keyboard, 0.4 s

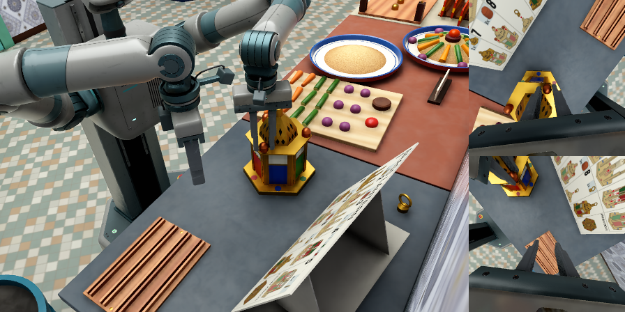R -122 554 577, 0 100 0, 23 0 -97, 42. L 22 643 748, 0 100 0, -100 0 -6, 27. Base. Camera 794, -5 67 74, 100 8 0

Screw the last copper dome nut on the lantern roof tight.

L> e47 x12
